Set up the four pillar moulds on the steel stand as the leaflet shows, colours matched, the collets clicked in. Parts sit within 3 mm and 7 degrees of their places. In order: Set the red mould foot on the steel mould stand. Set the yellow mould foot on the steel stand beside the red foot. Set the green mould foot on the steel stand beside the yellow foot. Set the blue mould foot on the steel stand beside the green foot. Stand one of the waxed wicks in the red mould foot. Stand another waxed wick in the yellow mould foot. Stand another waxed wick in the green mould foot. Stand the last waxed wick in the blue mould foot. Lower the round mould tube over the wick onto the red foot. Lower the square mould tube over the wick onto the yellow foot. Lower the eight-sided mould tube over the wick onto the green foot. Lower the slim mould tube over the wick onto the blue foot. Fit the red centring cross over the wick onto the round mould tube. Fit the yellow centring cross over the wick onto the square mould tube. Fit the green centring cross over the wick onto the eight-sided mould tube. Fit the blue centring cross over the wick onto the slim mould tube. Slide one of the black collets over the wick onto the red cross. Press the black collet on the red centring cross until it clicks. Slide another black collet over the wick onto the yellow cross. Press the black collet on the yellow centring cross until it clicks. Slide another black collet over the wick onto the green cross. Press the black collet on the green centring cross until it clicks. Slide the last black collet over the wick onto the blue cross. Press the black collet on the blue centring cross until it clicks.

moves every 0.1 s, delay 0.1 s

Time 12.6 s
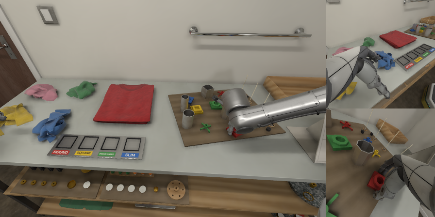C540 R585624364502600501588498547063t512511634i526590636m506589635r489543572e630533311 L347594336548587485470500405104t509510633i525388635m507387635r489387631e354572246 E485540

Rt500503500i500495500m500495500
Rt500501500i500499500m500498500
Rt500506499i500496499m500495498r500501498
Rt501513498i499494499m500494498r500500497
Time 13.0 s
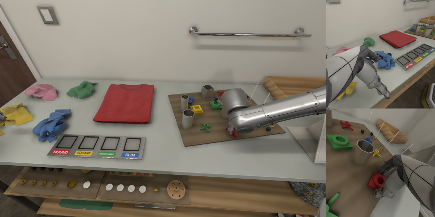C540 R585624364502600501588498547054t513514634i526584636m506584636r489543572e630533311 L347594336548587485470500404104t509510633i525388635m507387635r489387631e354572246 E485540

Rt501514498m500494498r500500497
Rt501515498i499493499m500492499r500500497
Rt501515498i500492499r500500497
Rt501515498r500500497e501509500
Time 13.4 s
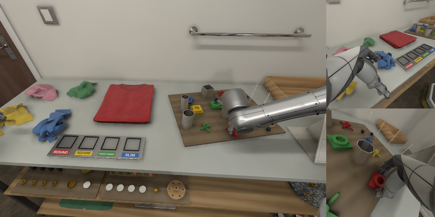C540 R585624364502600501588498547051t513516634i525583635m506583635r489543568e630533311 L347594336548587485470500405104t509510633i525388635m507387635r489387631e354572246 E485540

Rt501515498r500501497e504513498
R501494499t501515498r500501497
R500485499t501515498r500501497
R496472499t501515498r500501497
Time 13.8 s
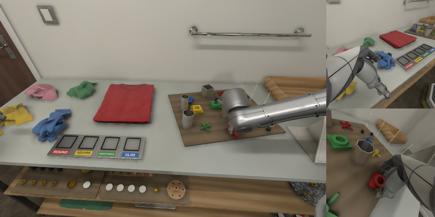C540 R585623364502600501588498547051t513516634i526583635m507583635r489544564e631536310 L347594336548587485470500405104t509510633i525388635m507387635r489387631e354572246 E485540

R491459499500499500500t501515498
R481456498500498500500t501515498r500501498
R469459497500496500500t501515498r500501499
R458468496499494500500t501515498r500501499
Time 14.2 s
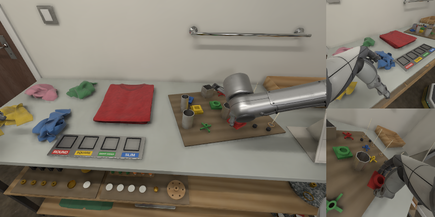C540 R581608364501600502587498548051t513516634i526583635m507583635r489545561e631530308 L347594336548587485470500405104t509510633i525388635m507387635r489387631e354572246 E485540

R451476496499493500500t501515498
R447484496500493500500t501515498e466496533
R446491495500492500500t501515498e461498534
R445496494500492500500t501515498e458502534
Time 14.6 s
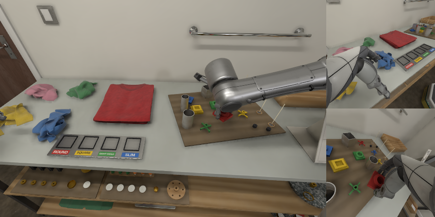C540 R561597362502600501583498556051t513516634i526583635m507583635r489546560e621528319 L347594336548587485470500405104t509510633i525388635m507387635r489387631e354572246 E485540

R445499494500491500500t501515498e455495531
R445501495500491501500t501515498e453495528
R445502495500491501500t501515498e454504526
R446503494499490501500t501515498
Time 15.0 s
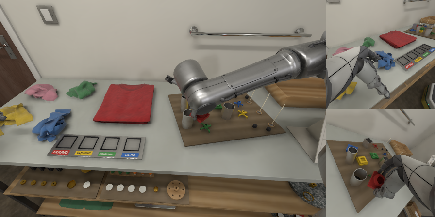C540 R536596360502600502575497567051t513516634i526583635m507583635r489546560e602526332 L347594336548587485470500405104t509510633i525388635m507387635r489387631e354572246 E485540

R446503494499489500500t501515498
R446502495500489500500t501515498
R446502495501490501500t501515498
R446502495500490502500t501515498e452504510
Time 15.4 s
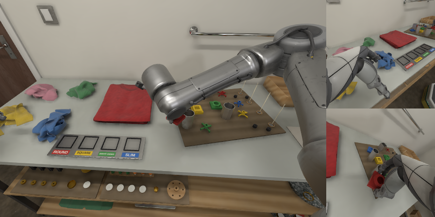C540 R513598358502600501563498577051t513516634i526583635m507583635r489546560e582529341 L347594336548587485470500405104t509510633i525388635m507387635r489387631e354572246 E485540

R446502495500489501500t501515498e452502507
R446502494500489501500t501515498
R446503495500489501500t501515498
R446503495500489501500t501515498
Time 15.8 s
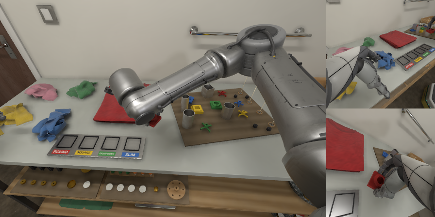C540 R489599356502600501551498586051t513516634i526583635m507583635r489546560e561530345 L347594336548587485470500404104t509510633i525388635m507387635r489387631e354572246 E485540

R446502495501489501500t501515498e455506498
R446502495501490502500t501515498e454505495
R446502496501490502500t501515498e456505493
R446502496500490501500t501515498e455505490
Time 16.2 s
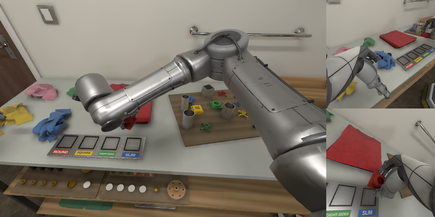C540 R464601354501600501537498593051t513516634i526583635m507583635r489546560e541533344 L347594336548587485470500405104t509510633i525388635m507387635r489387631e355572246 E485540

R446502496500490501500t501515498
R446502495501491501500t501515498
R447503495501491502500t501515498
R446505496500491502500e456508480
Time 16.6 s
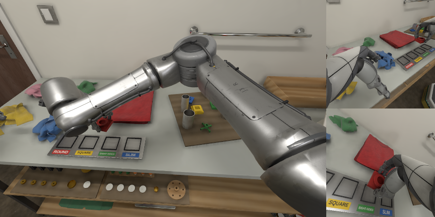C540 R441602352502600501523498597051t513516634i526583635m507583635r489546560e521535339 L347594336548587485470500405104t509510633i525388635m507387635r489387631e355572246 E485540

R447507497501492501500
R448511496501493501500
R449515496501494502500
R456521497501494502500
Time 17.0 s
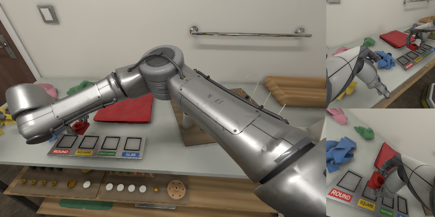C540 R417606350502600501512499599051t513516634i526583635m507583635r489546560e502539329 L347594336548587485470500405104t509510633i525388635m507387635r489387631e355572246 E485540

R466526498501495502500
R479524499e479529479
R492518500e489529488
R500511501e497521495
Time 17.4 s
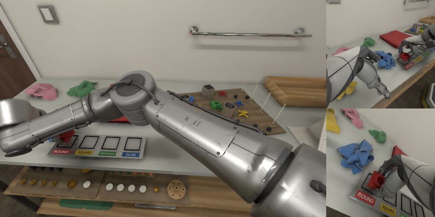C540 R401616349501600501505499600051t513516634i526583635m507583635r489546560e489550318 L348594336548587485470500405104t509510633i525388635m507387635r489387631e355572246 E485540

hold
hold
hold
hold
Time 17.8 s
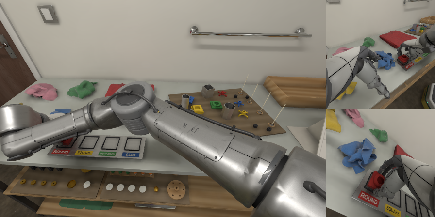C540 R400619349500600502505498600051t513516634i526583635m507583635r489546560e489555317 L348594336548587485470500405104t509510633i525388635m507387635r489387631e355572246 E485540

hold
hold
R503499500
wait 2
R502498499
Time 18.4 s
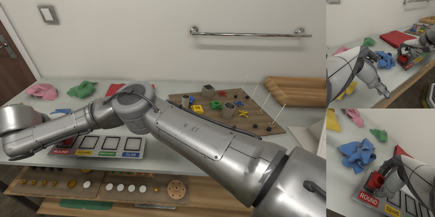C540 R401619349500600502505498600051t513516634i526583635m507583635r489546560e489555317 L348594336548587485470500405104t509510633i525388635m507387635r489387631e355572246 E485540

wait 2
Re497512496
Re500518496
R502501499
R501504499500500499500
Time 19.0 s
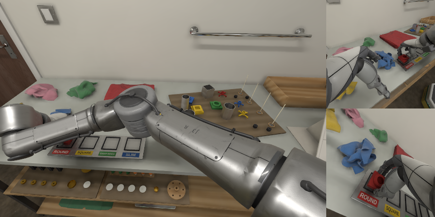C540 R401619349500600502505498600051t513516634i526583635m507583635r489546560e490559317 L347594336548587486470500405104t509510633i525388635m507387635r489387631e355572246 E485540

R501507498
R501507498501500499500e495501493
R502505499e495499495
Re496499496
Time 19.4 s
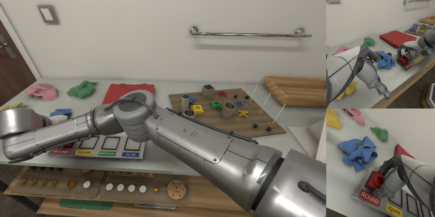C540 R401622349501600502505498600051t513516634i526583635m507583635r489546560e489560316 L347594336548587485470500405104t509510633i525388635m507387635r489387631e355572246 E485540

hold
hold
R501499499
hold
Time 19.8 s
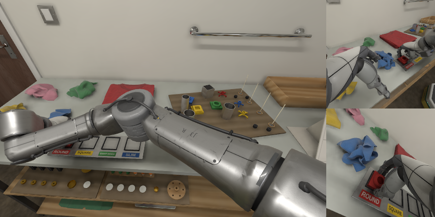C540 R401623349502600502505498600051t513516634i526583635m507583635r489546560e489560316 L348594336548587485470500405104t509510633i525388635m507387635r489387631e355572246 E485540

Ri499493499m500491497
Rt501509500i499496500m500495499
Rt500502500i500499500m500499500
Rt500499500i500501500m500501500
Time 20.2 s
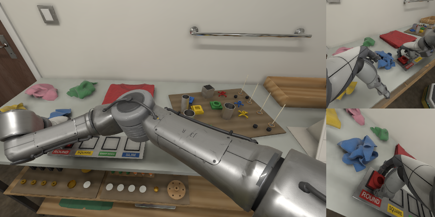C540 R401623349502600502505498600052t513515634i526583635m507583635r489546560e489560316 L348594336548587485470500405104t509510633i525388635m507387635r489387631e355572246 E485540

R502499499m500501500
Ri500501500m500501500
Rt500499500i500501500m500501500
Rt499496500i500504500m500504500
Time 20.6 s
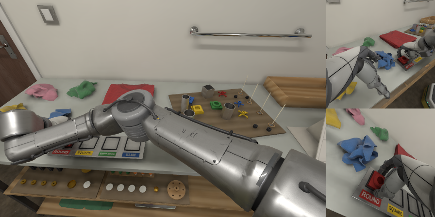C540 R401623349502600502505498600055t513514634i526585635m507585636r489546560e489560316 L348594336548587485470500405104t509510633i525388635m507387635r489387631e355572246 E485540

Rt499493500i500508500m500508500r500498504
Rt499491500i500511500m500511500r500497507
Rt498490500i500511500m500511500r500498508
Ri500509500m500509500r500499506
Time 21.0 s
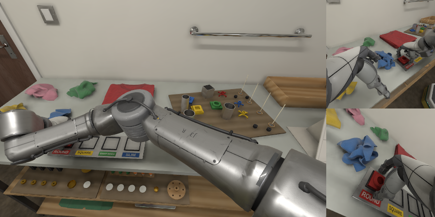C540 R401623349502600502505498600073t511506634i526595635m507595636r489544565e489560316 L347594336548587485470500405104t509510633i525388635m507387635r489387631e355572246 E485540

Rr500500504
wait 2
Rr500500501
hold
R502495499
R502487499e498487500
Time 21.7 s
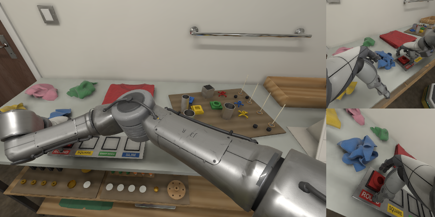C540 R401623349502600502505498600085t510500634i526601635m507602636r489543571e489560316 L348594336548587485470500405104t509510633i525388635m507387635r489387631e355572246 E485540

R506479501e502475505
R515471504e511466513
R527469508499499500500e522466523
R541472513e536474530 Le501500505
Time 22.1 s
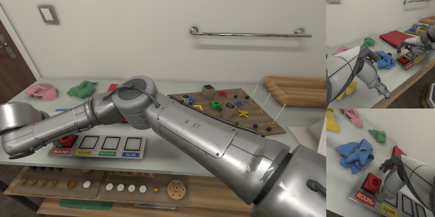C540 R404616350501600503505497600085t510500634i526601635m507602636r489543571e491550320 L348594336548587486470500405104t509510633i525388635m507387635r489387631e355572246 E485540

R550478516499499500500e545480533
R554482518e549487531
R555486518499499499500e552496528
R555489518499498499500
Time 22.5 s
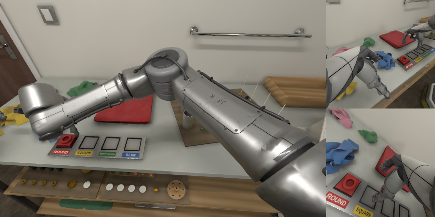C540 R422606357501600503503497600085t510500634i526602635m507602636r489543571e510540334 L347594336548587485470500405104t509510633i525388635m507387635r489387631e355572246 E485540

R555491518
R556493518500499499500
R556494518500499500500e552493512
R556494518499498500500
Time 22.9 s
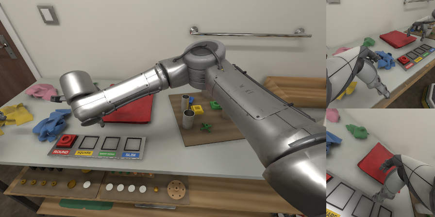C540 R445602364501600503501497600085t510500634i526602635m507602636r489543571e534538343 L347594336548587486470500404104t509510633i525388635m507387635r489387631e355572246 E485540

R556493519
R556493519500498499500
R555494518500498500500e552493498
R555494517
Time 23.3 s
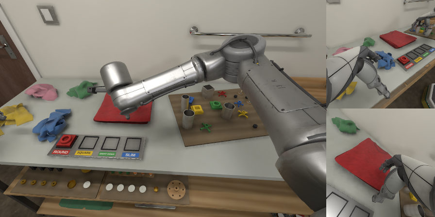C540 R469599373501600502498498600085t510500634i526602635m507602636r489543571e558536345 L347594336548587486470500404104t509510633i525388635m507387635r489387631e354572246 E485540

R555493518499499500500
R555493518500498500500
R555493518500498500500
R555493518e547493483
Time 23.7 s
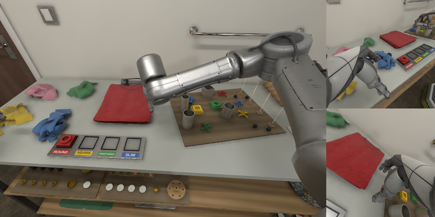C540 R492597380500600502496498600085t510500634i526602635m507602636r489543571e582533342 L347594336548587486470500404104t509510633i525388635m507387635r489387631e354572246 E485540

R555495517500499500500e543493481
R555496518500498500500e540497480
R555499518e538499479
R555503518500499500500e534500479
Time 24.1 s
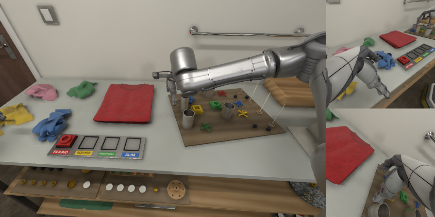C540 R515595389500600502493498600085t510500634i526602635m507602636r489543571e602531333 L347594336548587486470500404104t509510633i525388635m507387635r489387631e354572246 E485540

R554508517e530503480
R550516516500499500500e526506482
R543525514
R532532510
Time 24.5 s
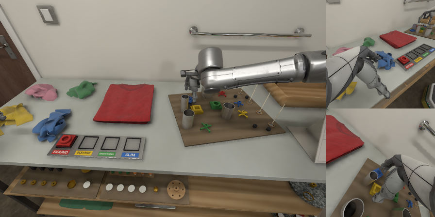C540 R537599396500600502491498600085t510500634i526602635m507602636r489543571e616531324 L347594336548587486470500404104t509510633i525388635m507387635r489387631e354572246 E485540

R520532506
R509525502
R503515500
hold
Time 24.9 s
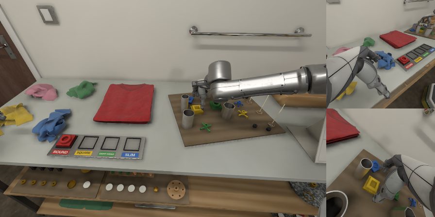C540 R547611399500600501491499600085t510500634i526602635m507602636r489543571e620537322 L347594336548587485470500404104t509510633i525388635m507387635r489387631e354572246 E485540

R500500499
hold
hold
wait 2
R499499499
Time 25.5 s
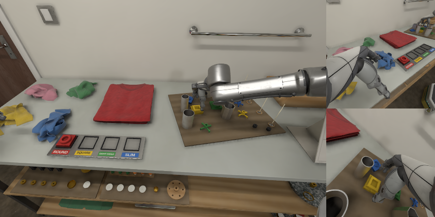C540 R547613400500600502491498600085t510500634i526602635m507602636r489543571e620538322 L347594336548587485470500404104t509510633i525388635m507387635r489387631e354572246 E485540

hold
hold
hold
R501510499t500502500i500497500m500498500
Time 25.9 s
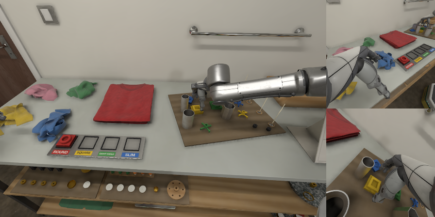C540 R547613400500600502491498600085t510500634i526602635m507602636r489543571e620538322 L347594336548587485470500405104t509510633i525388635m507387635r489387631e354572246 E485540

R501521499t501505500i500494500m500494500
R501524499t501508500i500491500m500491500
R501520499501499500500t502510500i500490500m500489500e496510504 L501499499
R501512499t502511500i500489500m500489500
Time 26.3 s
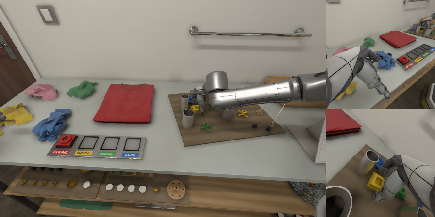C540 R547621399500600502491498600072t511506634i526594635m507594636r489543571e619543323 L347594336548587485470500404104t509510633i525388635m507387635r489387631e354572246 E485540

Rt502510500i500489500m500489500
Rt502509500i500495500m500495500
Rt500498500i500499500
Rt500504500i499498500m500498499r500500499
Rt500510499i499495499m500495498r500500497
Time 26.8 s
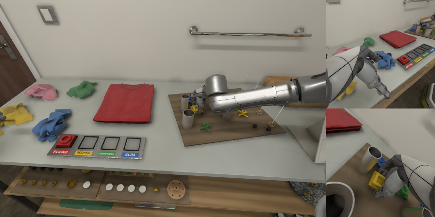C540 R547623400500600502490498600055t513514634i526585636m507585636r489543571e619544323 L347594336548587485470500404104t509510633i525388635m507387635r489387631e354572246 E485540

Rt501515498i499493499m500494498
Rt501514498r500500497
R501498499t501515498i499492499m500492499r500500497
R501490499t501515498r500500497
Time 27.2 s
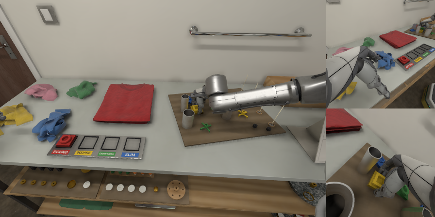C540 R547623400500600502490498600051t513516634i526584635m507584635r489543568e619544323 L347594336548587485470500405104t509510633i525388635m507387635r489387631e354572246 E485540

R500480499t501515498r500501497
R499466498t500515498m499492498r500501497
R496455497t500515498i500492499r500501497
R491448495t500515498r500501497
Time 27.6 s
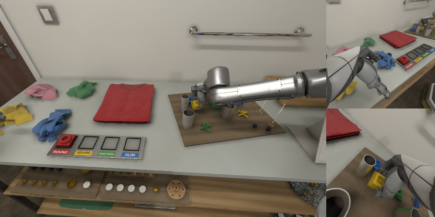C540 R546613399500600503491497600051t513516634i525583635m507583635r489544564e620539322 L347594336548587485470500405104t509510633i525388635m507387635r489387631e354572246 E485540

R484447493500501500500t500515498e494474501
R475453488t500515498r500501498e485475507
R466461485499501500500t500515498r500501499e480482512
R457473481499501500500t500515498r500501499e475491517
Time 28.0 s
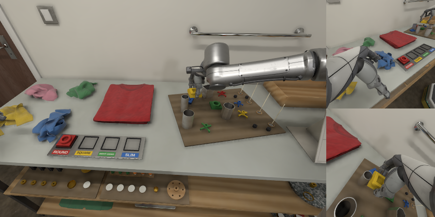C540 R538592396500600503492497600051t513516634i526583635m507583635r489546561e618529322 L347594336548587485470500405104t509510633i525388635m507387635r489387631e354572246 E485540

R451485479500502500500t500515498e468495522
R450497478t500515498e464500524
R450505478500501500500t500515498e461504524
R450512477500501500500t500515498e458508524
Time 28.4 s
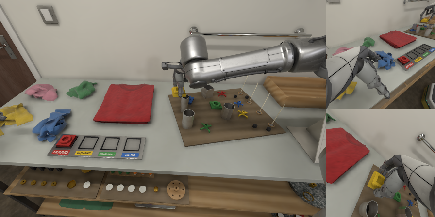C540 R517587387500600503494497600051t513516634i526583635m507583635r489546560e606526330 L347594336548587485470500405104t509510633i525388635m507387635r489387631e354572246 E485540

R450515478500502500500t500515498e455509523
R451516478t500515498
R452517478500501500500t500515498
R452517478500502501500t500515498
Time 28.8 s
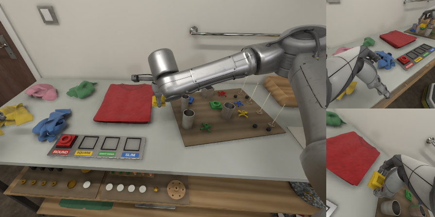C540 R495594378500600503496497600051t513516634i526583635m507583635r489546560e587529339 L347594336548587485470500405104t509510633i525388635m507387635r489387631e354572246 E485540

R451517478500502501500t500515498e448514513
R451516478500501500500t500515498e445511509
R452516478500501500500t500515498e444512505
R452517478500502500500t500515498e444514502
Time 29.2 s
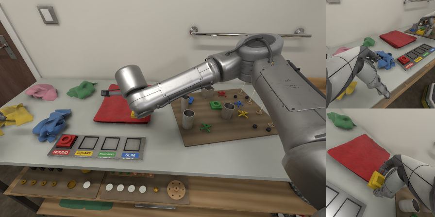C540 R473602368500600502499498600051t513516634i526583635m507583635r489546560e565535345 L347594336548587485470500404104t509510633i525388635m507387635r489387631e354572246 E485540

R452516479t500515498
R452516478500501501500t499515498
R452517478500501501500t499515498
R452516478501501501500t499515498e446515489
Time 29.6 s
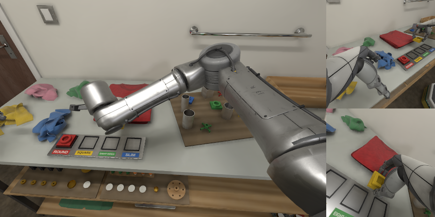C540 R452609359501600502501498600051t513516634i526583635m507583635r489546560e542541345 L347594336548587485470500405104t509510633i525388635m507387635r489387631e355572246 E485540

R452516478501501501500t499515498e446513484 Le502501504
R455515479501501501500t499515498e451513482
R459514481t499515498
R469508487t499515498
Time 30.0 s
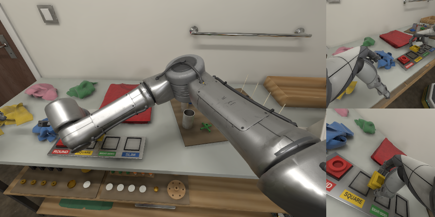C540 R432616351501600502503497600051t513516634i526583635m507583635r489546560e520547339 L347594336548587486470500404104t509510633i525388635m507387635r489387631e355572246 E485540

R481506491500500501500t499515498
R492502496t499515498
Rt499515498
Rt499515498m500493499
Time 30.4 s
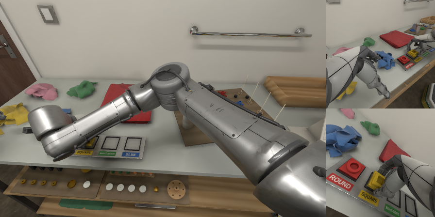C540 R424619348500600502503498600051t513516634i526583635m507583635r489546560e510550334 L347593336548587486470500405104t509510633i525388635m507387635r489387631e355572246 E485540

Rt499515498
Rt499515498
Rt499515498
R502499499t499515498
Rt499515498
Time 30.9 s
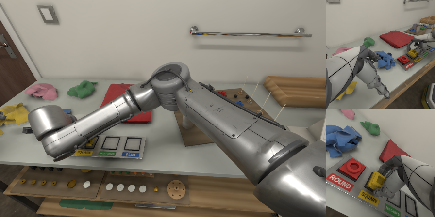C540 R424619348500600502503498600051t513516634i526583635m507583636r489546560e510550334 L347594336548587485470500405104t509510633i525388635m507387635r489387631e355572246 E485540

Rt499515498
Rt499515498
Rt499515498
Rt499515498
R502501500500501499500t499515498
R502505500t499515498
R501507500500501499500t499515498
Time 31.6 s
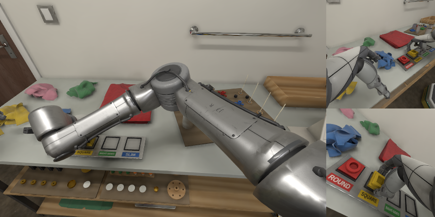C540 R424620348501600502504498600051t513516634i526583635m507583636r489546560e510550334 L347594336548587485470500405104t509510633i525388635m507387635r489387631e355572246 E485540

R501507500500501498500t499515498
R501505500t499515498
R501502500500501500500t499515498
Rt499515498m500492498
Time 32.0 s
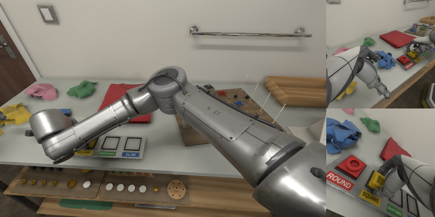C540 R424623348503600502505498600051t513516634i526583635m507583636r489546560e509552333 L347594336548587485470500405104t509510633i525388635m507387635r489387631e355572246 E485540

Rt499515498
Rt499515498
Rt499508499i499496499m500496499
Rt500501500i499500500m499500500
Rt500499500i500501500m500501500
